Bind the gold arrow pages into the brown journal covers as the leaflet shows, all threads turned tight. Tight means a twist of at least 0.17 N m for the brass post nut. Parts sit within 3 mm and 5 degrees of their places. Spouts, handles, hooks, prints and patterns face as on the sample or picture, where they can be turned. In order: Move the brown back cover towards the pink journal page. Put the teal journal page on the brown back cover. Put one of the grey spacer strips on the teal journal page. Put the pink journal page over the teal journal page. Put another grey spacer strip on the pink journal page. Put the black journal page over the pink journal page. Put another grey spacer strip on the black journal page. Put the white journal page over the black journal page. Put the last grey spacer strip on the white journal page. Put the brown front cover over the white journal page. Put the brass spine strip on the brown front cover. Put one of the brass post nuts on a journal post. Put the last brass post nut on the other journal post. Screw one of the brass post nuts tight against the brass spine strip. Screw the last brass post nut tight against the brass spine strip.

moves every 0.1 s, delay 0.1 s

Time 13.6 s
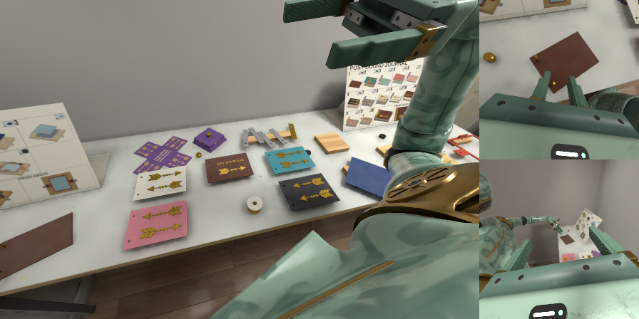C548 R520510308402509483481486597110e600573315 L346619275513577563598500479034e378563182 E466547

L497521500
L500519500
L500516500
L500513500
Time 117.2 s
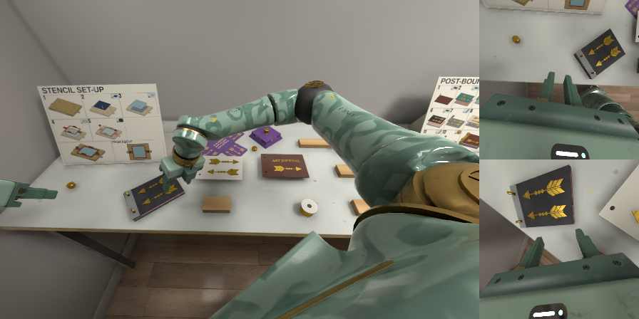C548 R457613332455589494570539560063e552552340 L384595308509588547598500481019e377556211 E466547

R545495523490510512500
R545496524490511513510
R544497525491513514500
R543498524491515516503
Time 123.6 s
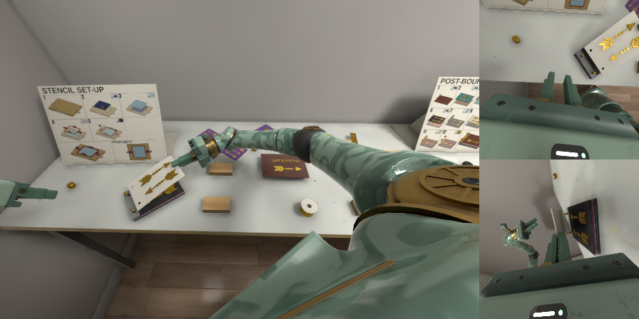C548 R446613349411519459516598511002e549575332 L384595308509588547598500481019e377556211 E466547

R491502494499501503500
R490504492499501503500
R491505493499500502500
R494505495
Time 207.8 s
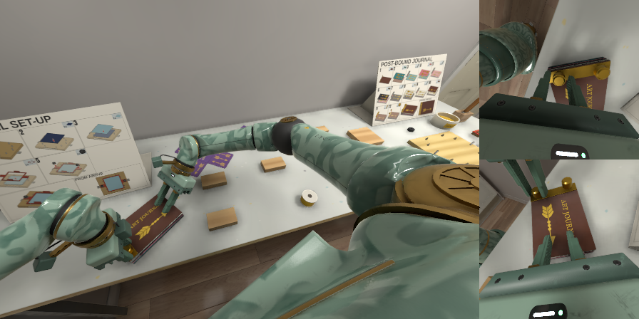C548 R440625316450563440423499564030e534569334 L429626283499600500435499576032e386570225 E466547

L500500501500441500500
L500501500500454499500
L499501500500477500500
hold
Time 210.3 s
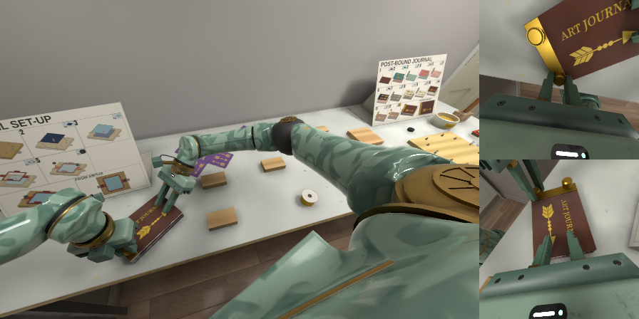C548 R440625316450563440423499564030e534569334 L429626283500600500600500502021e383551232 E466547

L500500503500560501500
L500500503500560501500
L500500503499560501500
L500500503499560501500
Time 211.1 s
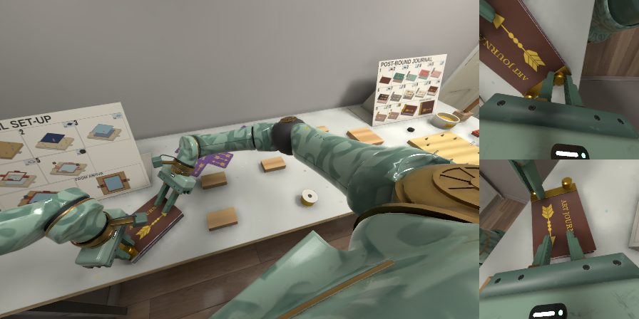C548 R440625316450563440423499564030e534569334 L429626283500600500483500401021e385538237 E466547

L501500502499560501500
L501500502499560501500
L501500502499560500500
L501500502499547500511
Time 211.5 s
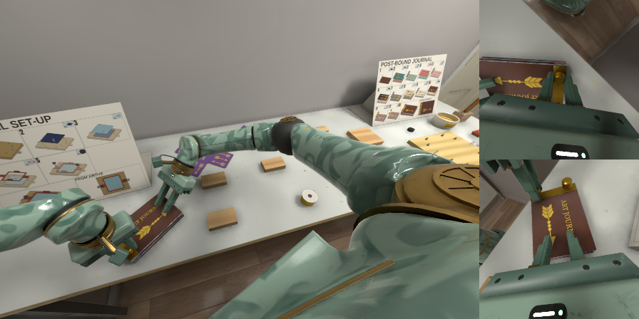C548 R440625316450563440423499564030e534569334 L429626283500600500413500451021e386532239 E466547

L500500502499524501500
hold
L500500501500500500500
L500500500500486500500
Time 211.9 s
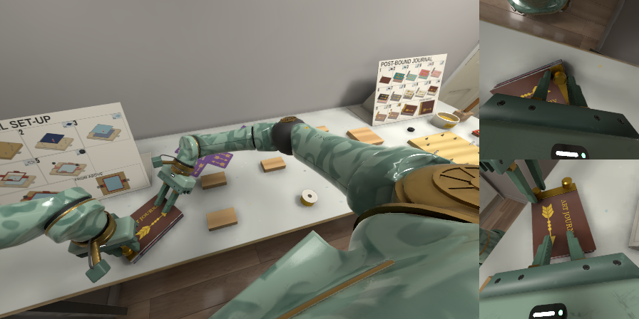C548 R440625316450563440423499564030e534569333 L429626284499600500404499471032e387531240 E466547

L500501500500463500500
L499501501501446499500
L499500501501441499500
L499500500501440500500
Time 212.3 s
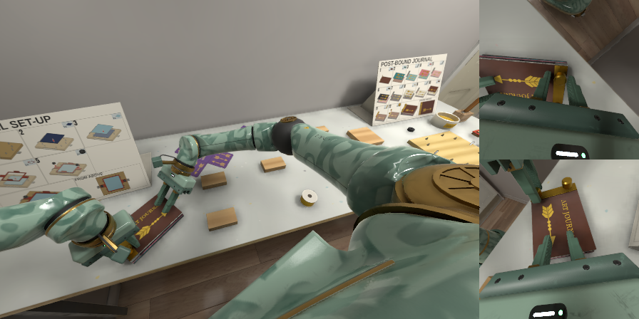C548 R440625316450563440423499564030e534569334 L429626284500600500444500417032e385535238 E466547

L500501500500440500500
L500501501501440499500
L499500501501440500500
L499500500501441500500
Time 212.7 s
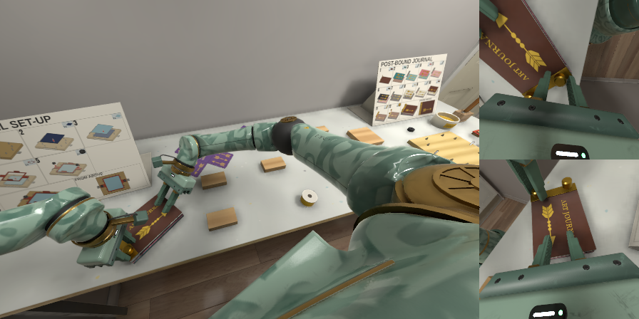C548 R440625316450563440423499564030e534569334 L429626284499600500530500405032e384541235 E466547

L500501500501441499500
L500501500501440499500
L499501501500440500500
L499500501500441500500
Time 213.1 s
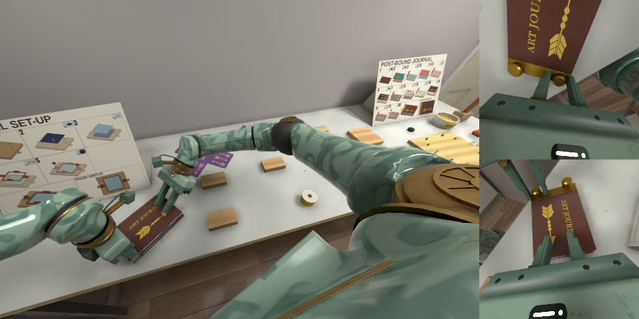C548 R440625316450563440423499564030e534569334 L429626283499600500593500462032e383548233 E466547

L500500501501440500500
L500501500501440500500
L499501500501440499500
L499500501501441499500e501513495
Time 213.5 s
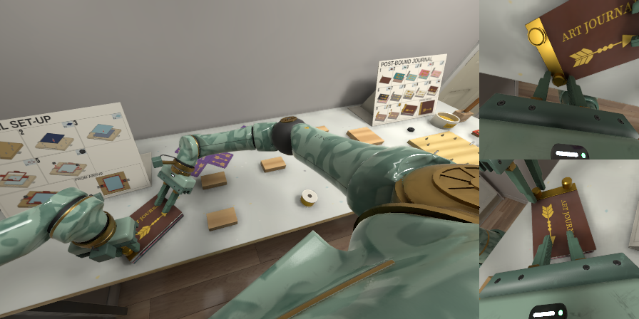C548 R440625316450563440423499564030e534569334 L429626283500600500588500548032e383555230 E466547

L500500501500441500500
L500501501500441500500
L500501501501440500500
L499501500501440500500
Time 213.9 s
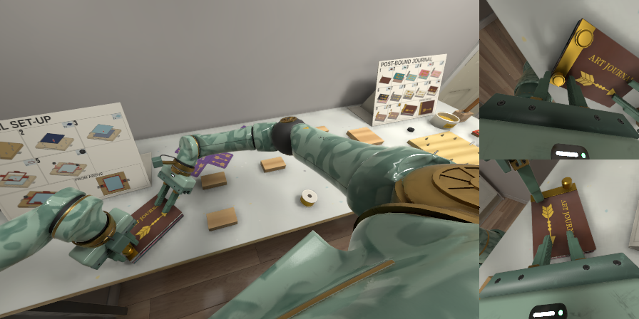C548 R440626316450563440423499564030e534569333 L429626284499600500519500598032e384562228 E466547

L499501500500441500500
L500500500500441499500
L500500501501440499500
L500501501501440500500
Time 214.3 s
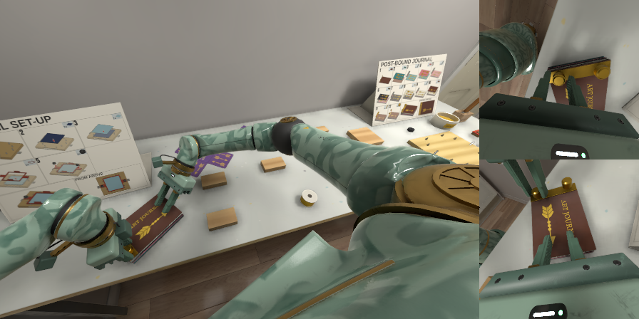C548 R440626316450563440423499564030e534569333 L429626283500600500436500577032e386569225 E466547

L500501501500441500500
L500500501500454500500
L499500500500477500500
L499501500
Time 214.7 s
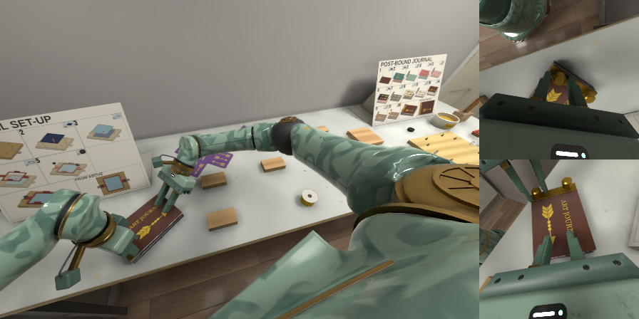C548 R440626316450563440423499564030e534569333 L429626283499600500403499523032e388575224 E466547

hold
hold
L500500501500500500468
hold
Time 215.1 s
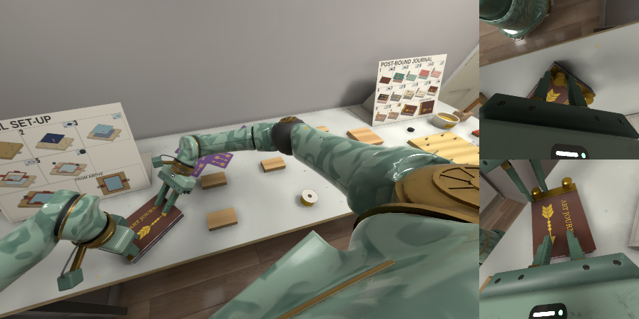C548 R440626316450563440423499564030e534569334 L429626283499600500403499523023e388575224 E466547

hold
hold
L500500501500514500493
L500500501500537500500
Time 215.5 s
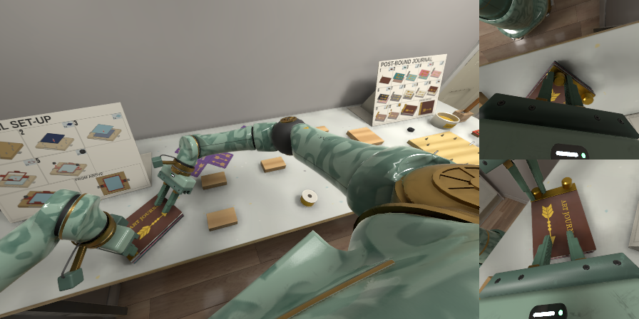C548 R440626316450563440423499564030e534569334 L429626283499600500405499530022e388575224 E466547

L500500501499554500500
L500500501499559500504
L499500501499560501500
L499500501500560501500
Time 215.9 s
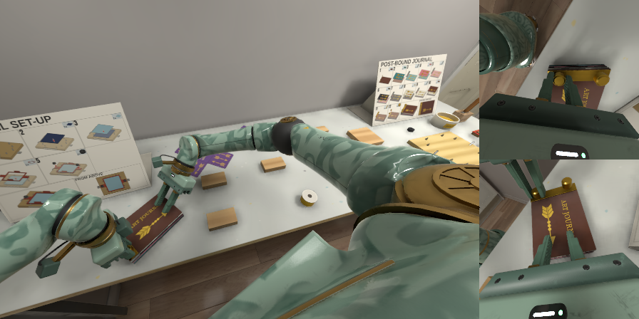C548 R440626316450563440423499564030e534569334 L429626283500600500458500591021e385567226 E466547

L499500501500559501500
L499500501500559501504
L499500502499560501500
L499500502499560501500
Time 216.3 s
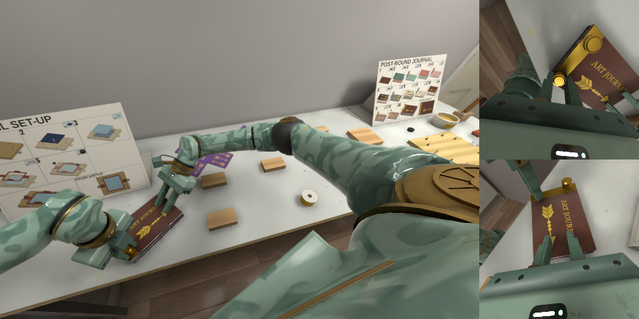C548 R440626316450563440423499564030e534569334 L429626283500600500543500590021e383560229 E466547

L499500502500560501500
L499500502500560501500
L499500502499560501500
L499500503499560501500
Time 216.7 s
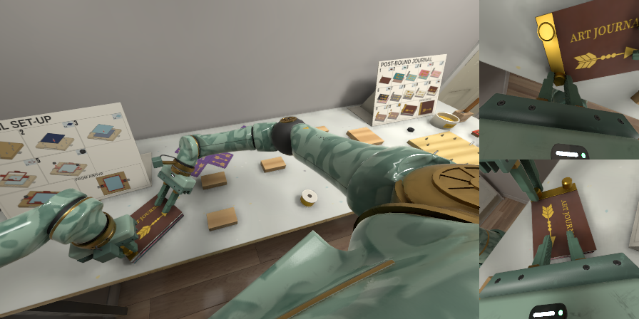C548 R440626316450563440423499564030e534569334 L429626283500600500597500523021e383553231 E466547

L500500503500560501500
L500500503500560501500
L500500503500560501500
L500500503500560501500
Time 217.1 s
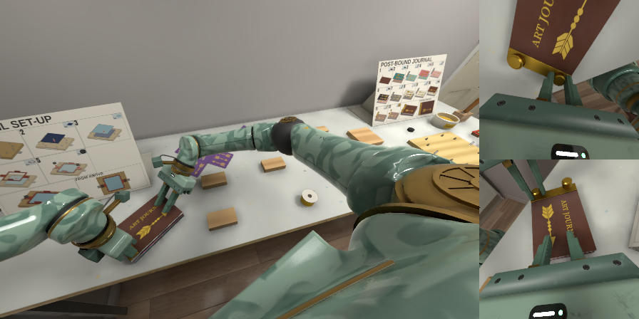C548 R440626316450563440423499564030e534569334 L429626283500600500580500440021e383546234 E466547

L500500503500560501500
L500500502499560501500
L501500502499560501500
L501500502500560501500
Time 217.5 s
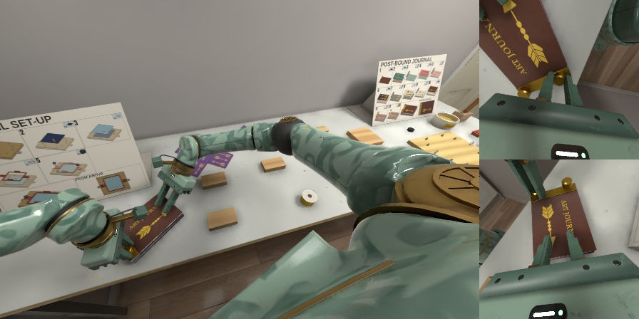C548 R440626316450563440423499564030e534569334 L429626283499600500504500400021e384539236 E466547

L501500502500560500500
L501500502499561500500
L501500502499561500500
L501500501499560501500
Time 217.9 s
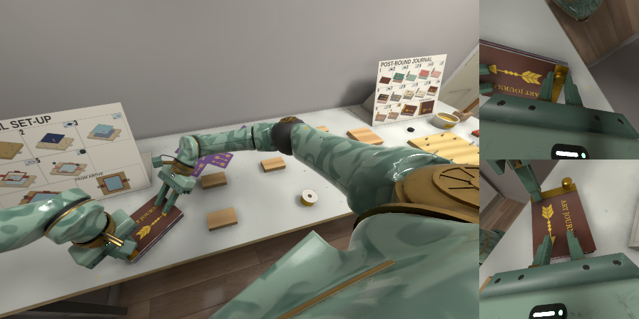C548 R440626316450563440423499564030e534569334 L429627283500600500425500434021e386534239 E466547

L500500501499547501500
L500500501499524501500
hold
L500500501500501500500
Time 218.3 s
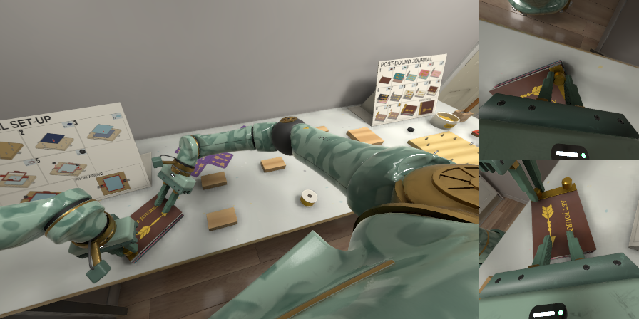C548 R440626316450563440423499564030e534569334 L429627283500600500404500471021e387531240 E466547

hold
hold
L500500501500500500511
hold
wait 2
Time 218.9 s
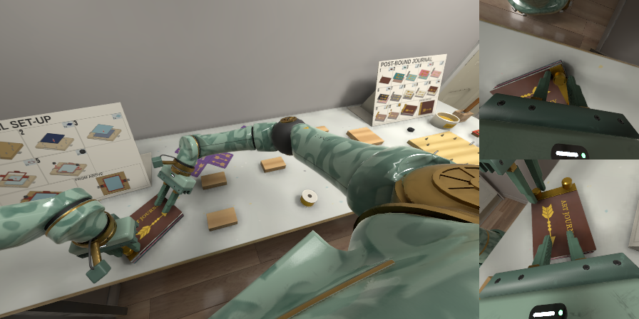C548 R440626316450563440423499564030e534569333 L429626283500600500404500471032e387531240 E466547

R501512499 L499500501500487500500
L499500501500464500500
L500500500501447500500
L500501500501441499500
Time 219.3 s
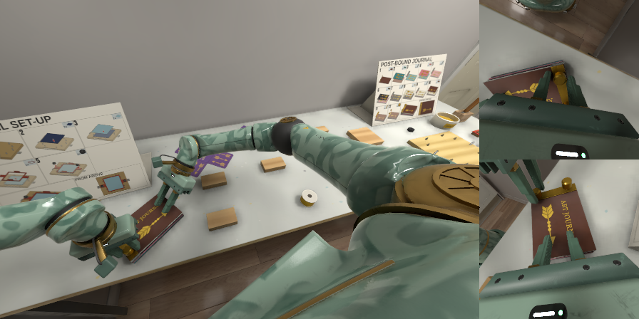C548 R440626316450563440423499564030e534569333 L429626284499600500420499440032e386534239 E466547

L499500500501440499500
L499500500500440499500
L500500501500441500500
L500500501501441500500
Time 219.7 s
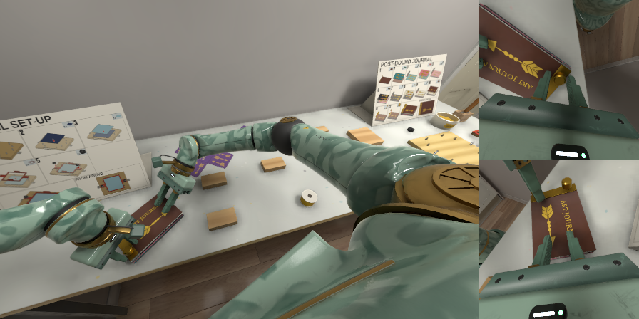C548 R440626316450563440423499564030e534569333 L429626283500600500495500400032e384539236 E466547

L499500501501441500500
L499501500501441499500
L500501501501454499500
L500500501500477500500
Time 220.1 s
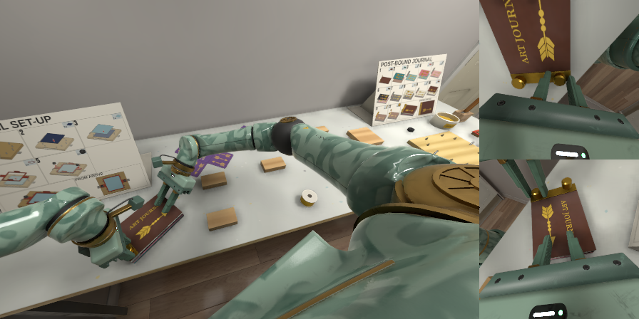C548 R440626316450563440423499564030e534569333 L429626283500600500572500431032e383545234 E466547

hold
hold
L499501500500500500500
hold
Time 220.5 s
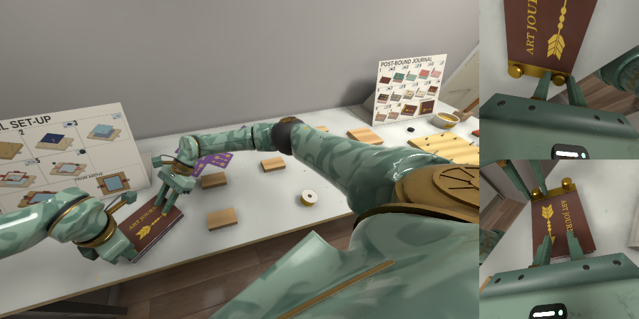C548 R440626316450563440423499564030e534569333 L429626283499600500580500440032e383546234 E466547

hold
L500500501500500500468
L499500501
L499500500
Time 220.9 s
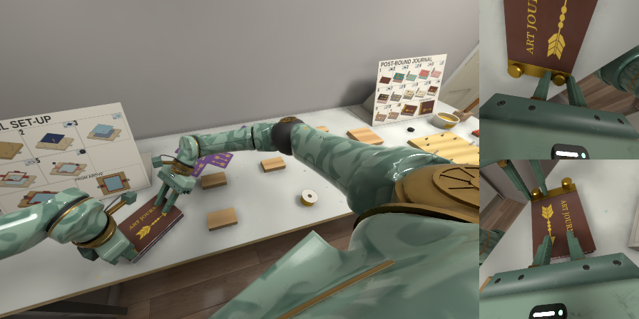C548 R440626316450563440423499564030e534569333 L429626283499600500580501440022e383546234 E466547

hold
L499500500500513500494
L499501500500537500500
L499501500499554500500
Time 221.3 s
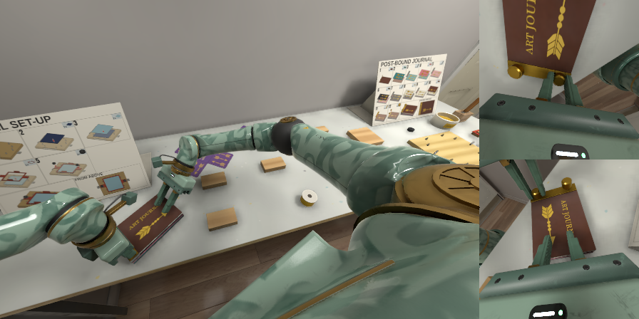C548 R440626316450563440423499564030e534569333 L429626283500600500571501430022e383544234 E466547

L499501501499559501500
L499501501499551501500
L499501501499536501500
L499501501500525500500
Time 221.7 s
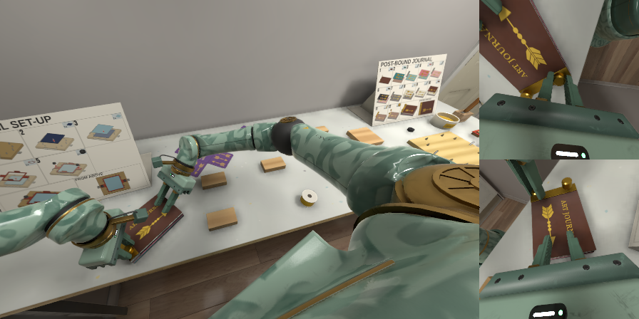C548 R440626316450563440423499564030e534569334 L429626283500600500503500400022e384539236 E466547

L499501501500521500500
L499501501500520500500
L499501501500520500500
L499501501500520501500
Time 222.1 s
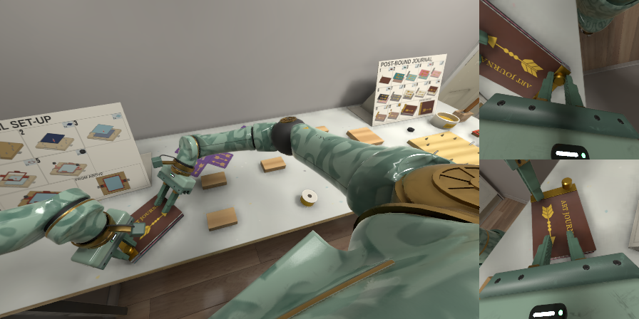C548 R440626316450563440423499564030e534569334 L429626283500600500473500404022e385537237 E466547

L499501501499521501500
L499500501500498500500
hold
hold
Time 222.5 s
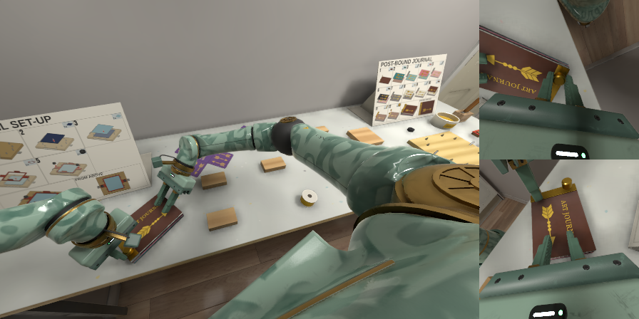C548 R440625316450563440423499564030e534569333 L429626283499600500463500407022e385537237 E466547

hold
hold
L500500501500523500500
L500500501499542500500
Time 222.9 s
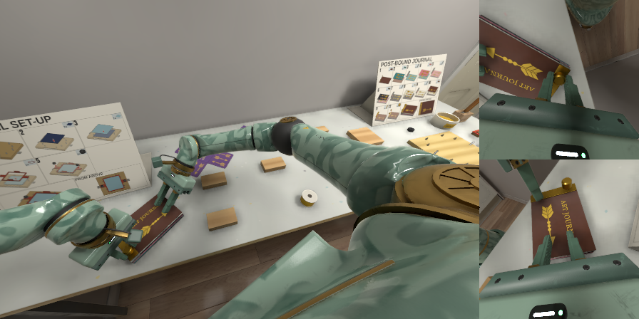C548 R440626316450563440423499564030e534569333 L429626283499600501453500412023e385536237 E466547

L500500501499533500500
hold
L500500501500502500500
hold
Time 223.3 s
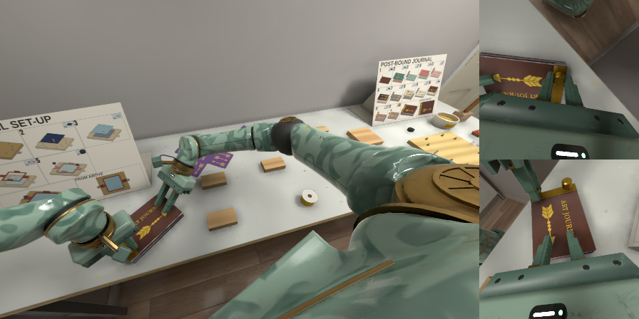C548 R440626316450563440423499564030e534569334 L429626283499600500430500429022e386534239 E466547

L500500501500504500500
L500500501500523500500
L500500501500540500500
L499500501500530500500
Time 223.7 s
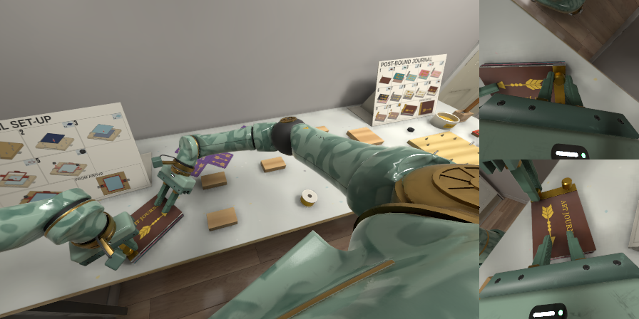C548 R440626316450563440423499564030e534569334 L429626283500600501412500453022e387532239 E466547

L500500501499513500500
hold
L500500501500501500500
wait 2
L500500501500523500500
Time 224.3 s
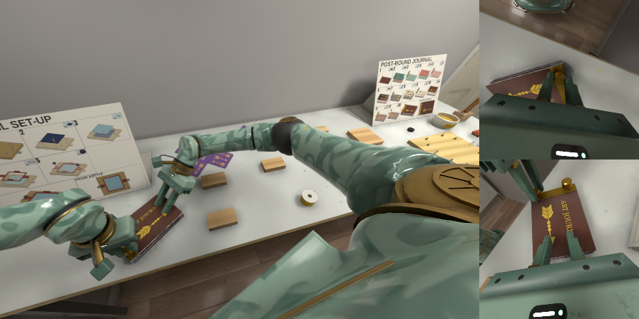C548 R440626316450563440423499564030e534569333 L429626283500600500407500462022e387532240 E466547

L500500501500541500500
L500500501500532500500
hold
hold
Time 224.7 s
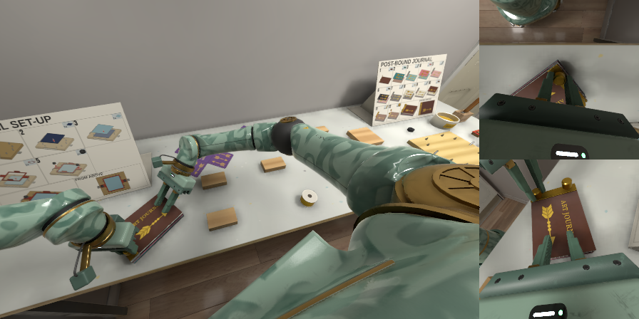C548 R440626316450563440423499564030e534569333 L429626283500600501400500502022e388529240 E466547

hold
L500500500499500500511
hold
hold
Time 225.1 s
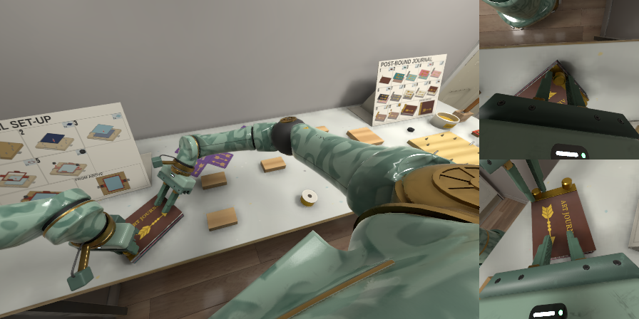C548 R440626316450563440423499564030e534569333 L429626283500600500400500502033e388529241 E466547

L499501501
L499501501500487500500
L499501501501464500500
L499500501501447500500
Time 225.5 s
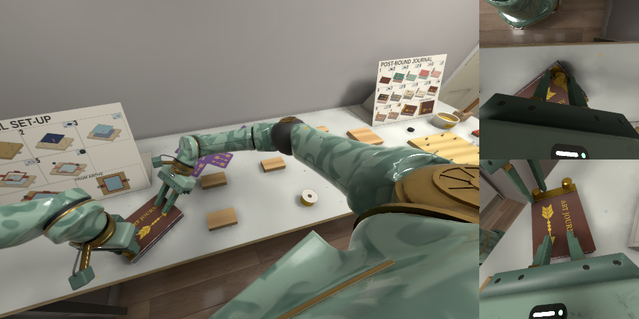C548 R440626316450563440423499564030e534569333 L429626283500600500401500488033e387531240 E466547

L499500500500441499500
L499501500500440499500
L500501501501440499500
L500500501501441500500
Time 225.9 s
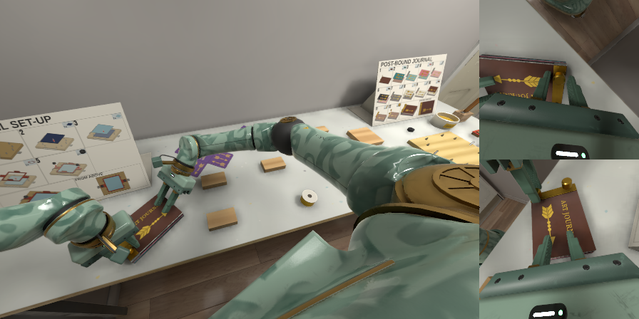C548 R440626316450563440423499564030e534569333 L429626283500600500445500417033e385536237 E466547

L500500501501441500500
L500501501500440499500
L499501500500440499500
L499500500501454500500
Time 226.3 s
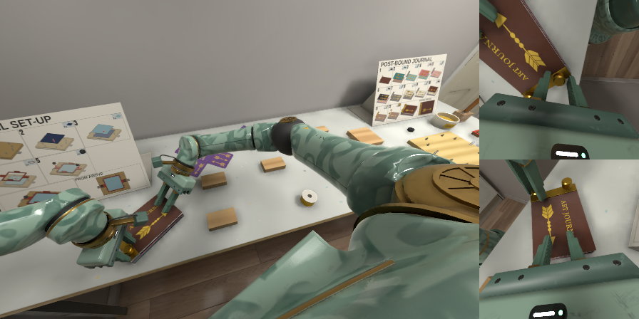C548 R440626316450563440423499564030e534569333 L429626283500600500529500404033e384542235 E466547

L500500501501477500500
hold
hold
hold
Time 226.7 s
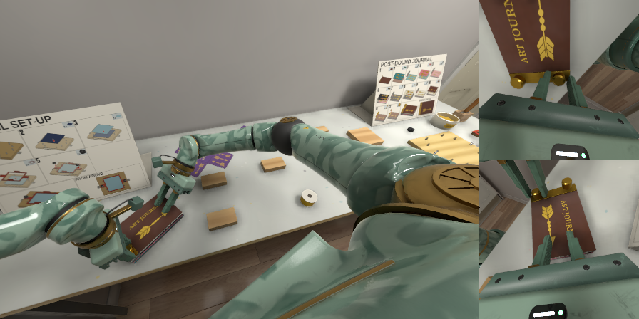C548 R440626316450563440423499564030e534569333 L429626283500600501558501418033e383544234 E466547

L499500501500501500467
hold
hold
hold
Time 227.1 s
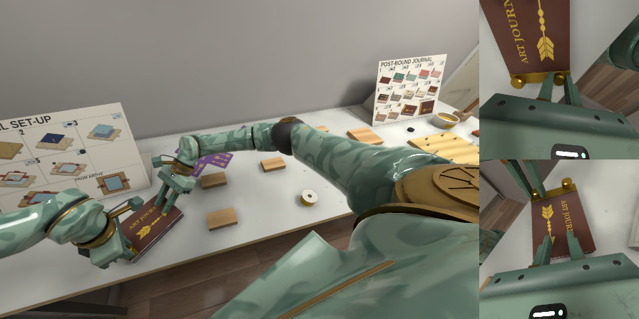C548 R440626316450563440423499564030e534569333 L429626283500600501557501418021e383544234 E466547

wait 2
L499501501500506500500
L499501501500517500500
L499501501500525500500
L499501501499529501500
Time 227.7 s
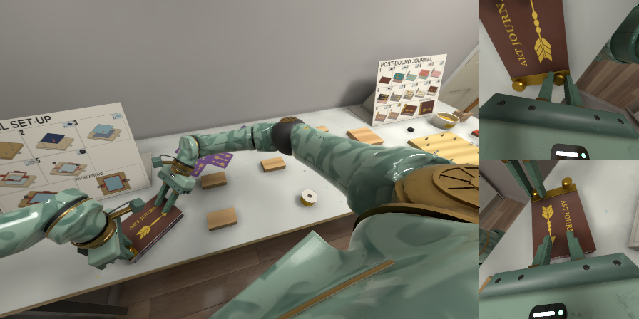C548 R440626316450563440423499564030e534569334 L429626283500600501541500409022e383542235 E466547

L499500501500524501500
hold
L499500501500504500500
hold
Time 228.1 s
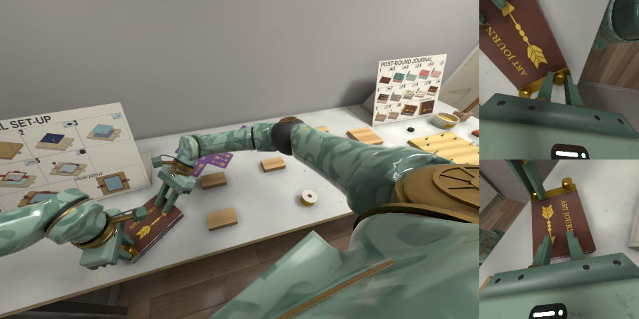C548 R440626316450563440423499564030e534569334 L429626283500600500522500402023e384541235 E466547

hold
L500500501500501500514
hold
hold
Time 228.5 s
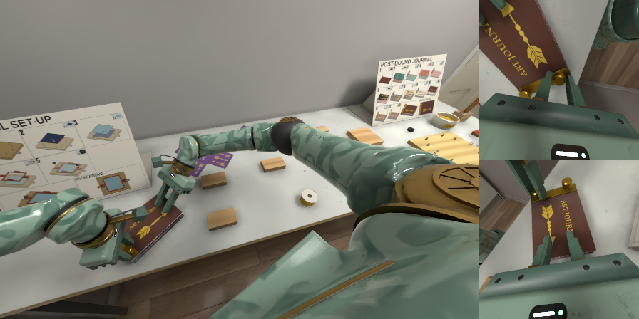C548 R440626316450563440423499564030e534569333 L429626283500600500521500402036e384541235 E466547

hold
L499501500
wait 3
L500491501
L499481501500497500500
